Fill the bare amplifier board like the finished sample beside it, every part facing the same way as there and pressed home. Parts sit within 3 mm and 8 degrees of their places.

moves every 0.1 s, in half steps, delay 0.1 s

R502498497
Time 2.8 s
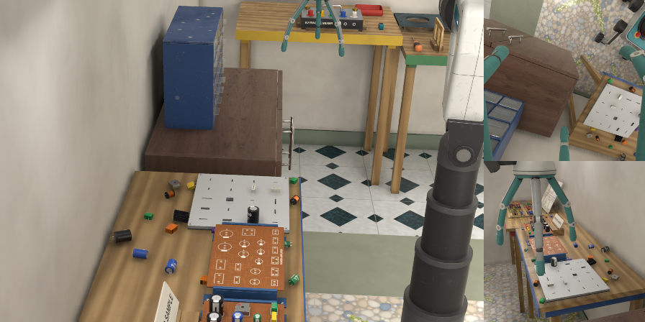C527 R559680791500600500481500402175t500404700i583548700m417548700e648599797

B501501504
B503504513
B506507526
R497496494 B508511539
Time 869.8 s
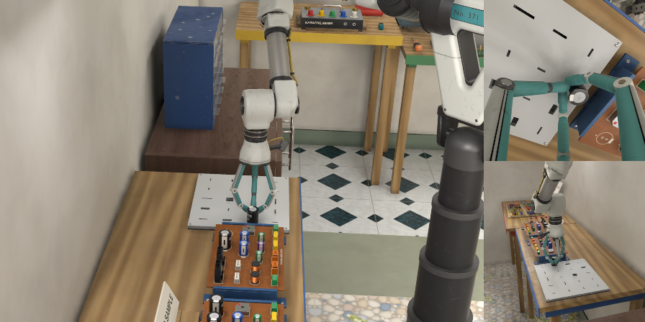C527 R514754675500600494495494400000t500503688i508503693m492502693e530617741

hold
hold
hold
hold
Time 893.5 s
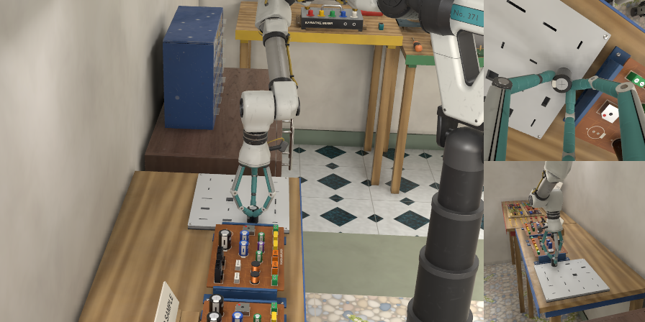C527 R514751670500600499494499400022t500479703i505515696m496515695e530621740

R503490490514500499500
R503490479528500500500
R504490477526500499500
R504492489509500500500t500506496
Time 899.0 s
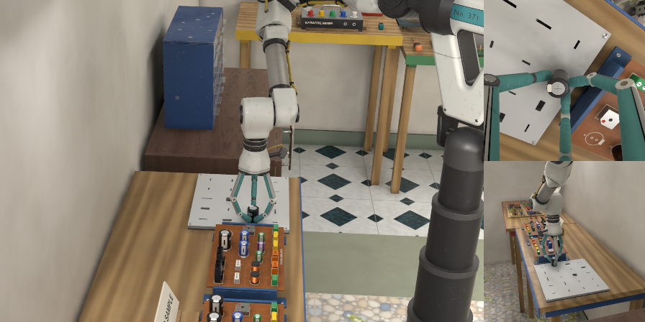C527 R514756668500600500495500400020t500473697i508507694m491507695e529627738

R503480490513500501500
R502474485521500500500
R502478480525500500500
R502482480521500500500
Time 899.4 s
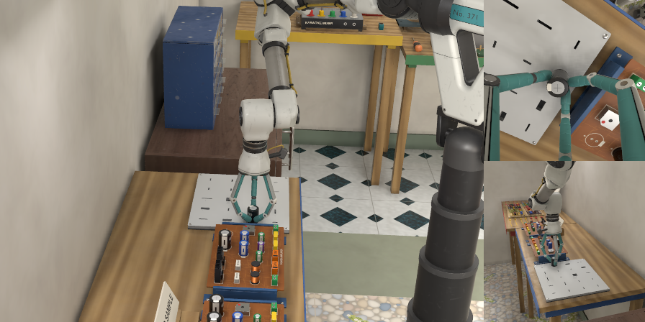C527 R514755668501600506495506400020t500473697i508507694m491507695e529630737

R503486483513500501500
R501486494499500502500
R503484506482500504500
R504482518469500503500
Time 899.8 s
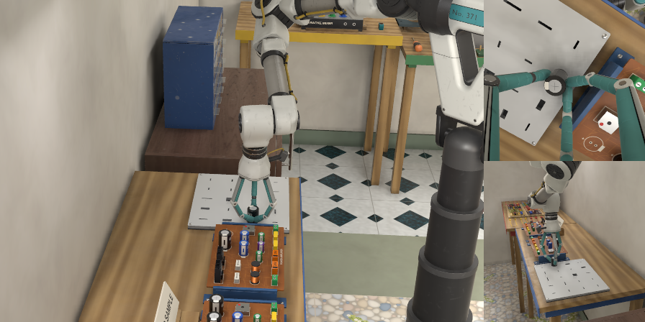C527 R514755667501599514495514401018t500471698i507505694m498507692e528636734

R503484527460500502500
R503486527465500501500
R503488520478500502500
R501490507499500502500
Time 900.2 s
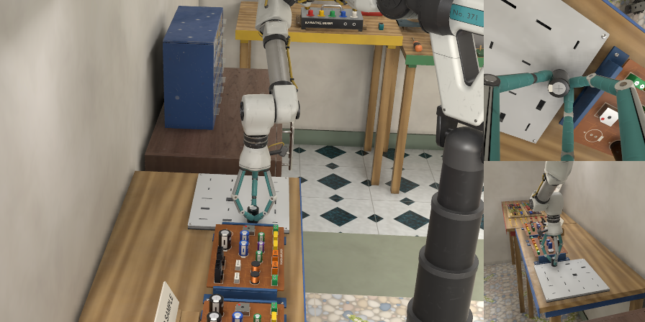C527 R514755668500600494495494400019t500474697i507509695m497510693e530621740

R501490494519500499500
R499490481535500499500
R500492472542500499500
R500492472538500498500
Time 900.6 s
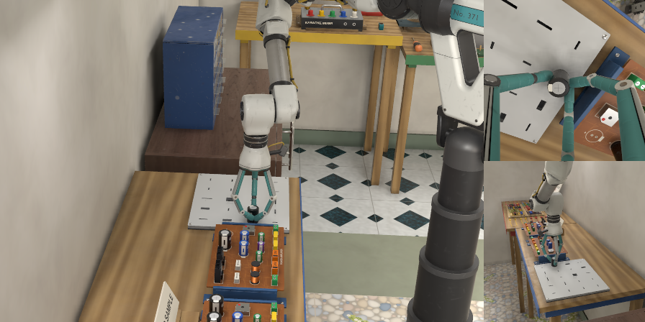C527 R514755668500600499495499400019t500474697i507508695m498510693e530625739

hold
R502488492503500502500
R503486506482500504500
R504484518467500502500
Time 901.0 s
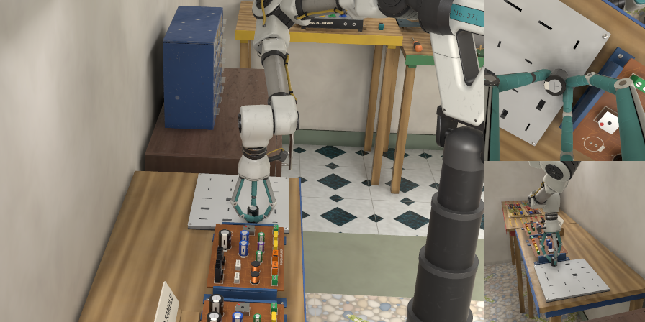C527 R514755667501599514495514401018t500471698i507505694m498507692e529637734

R503486527460500502500
R503488527464500503500
hold
R502490508497500501500
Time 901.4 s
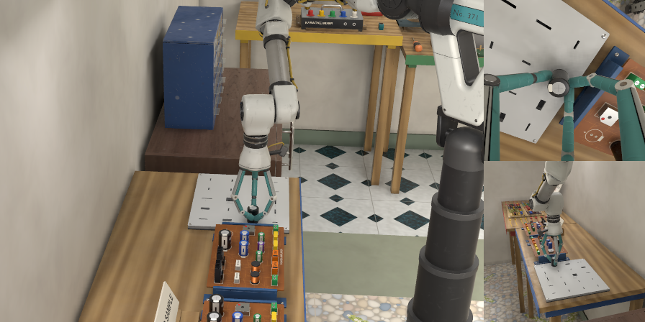C527 R514755668500600494495494400019t500474697i507509695m498510693e530622740

R502492492519500499500t500522493
R500492479535500499500i484483490m512482491
R500492472542500499500
R501492473538500498500t500524492m511484492
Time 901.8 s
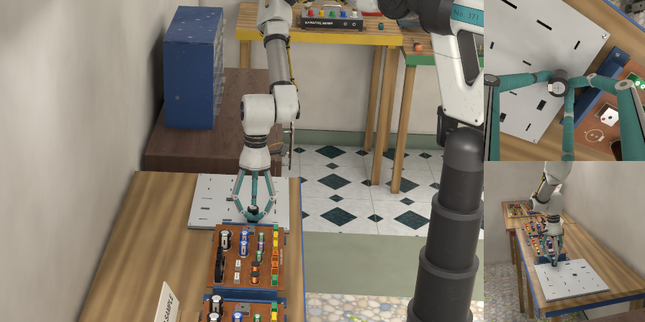C527 R514755668500600499495499400019t500473697i507508695m498509693e530625739

R500490479i484486491
hold
hold
hold
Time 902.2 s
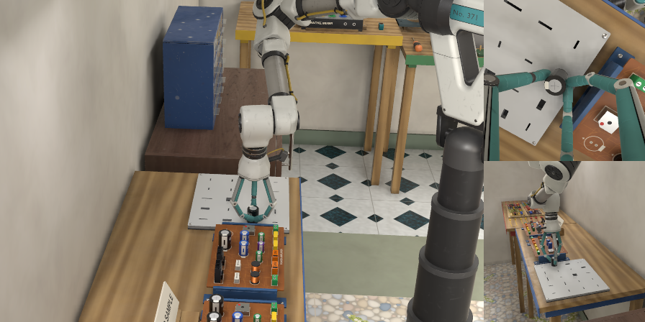C527 R514755667501599515495515401018t500471698i507505694m498507692e529638734

hold
R503486495493498501500
R502486504480498503500
R502484517466500504500
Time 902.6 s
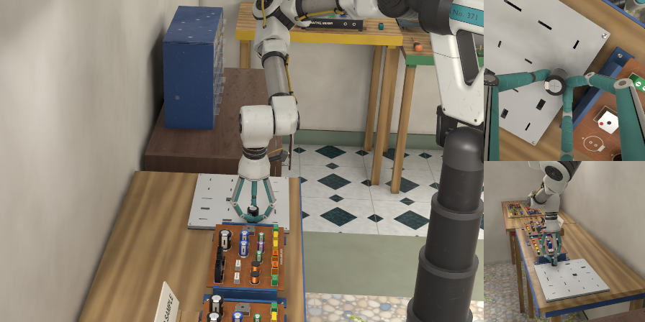C527 R514755667501599514495515401018t500471698i507505694m498507692e529637734

R503486531459500504500
R504490534464500503500
R503492527
R502494508498500499500
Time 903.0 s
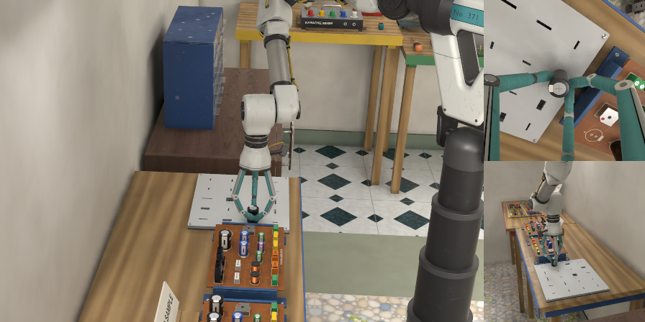C527 R514754668499600494495494400019t500475697i507510695m498511693e530621740

R501494487519500499500
R500492468533500498500
R499490453542500499500
R499488453536500497500
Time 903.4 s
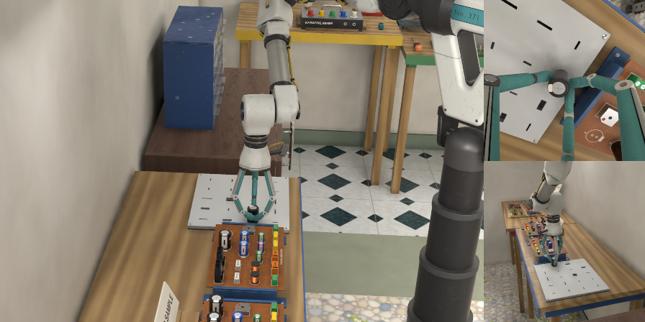C527 R514755668500600499495499400019t500473697i507508695m498509692e530626739

R501486462523498499500
R501484482502498501500t500529491i486491493
R502484505480500503500t500530491i484491492
R502484524466500504500
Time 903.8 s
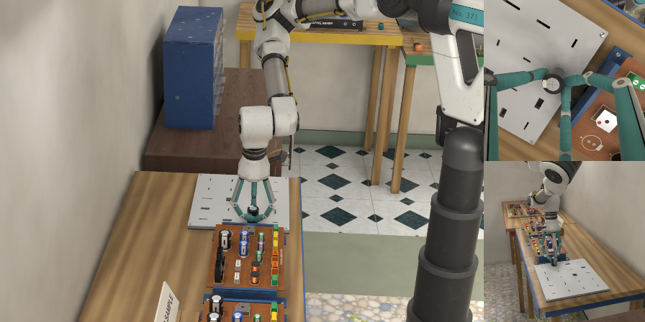C527 R514755666502599515495515401017t500468698i507502694m498504691e529639734

R503486539459500504500t500529491i484489491
R504490537464500503500t500526492i484486490m511486492
R503494527477500501500
R502494508497500501500
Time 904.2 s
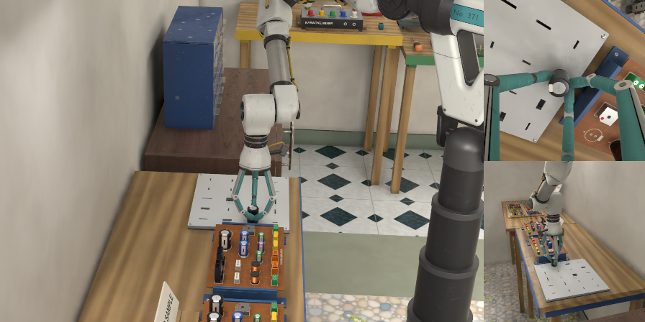C527 R514754668500600494495494400019t500474697i506509695m498511693e530622740

R500494488519500499500
R499492469533500498500
R500490456542500499500
R499488453535498499500
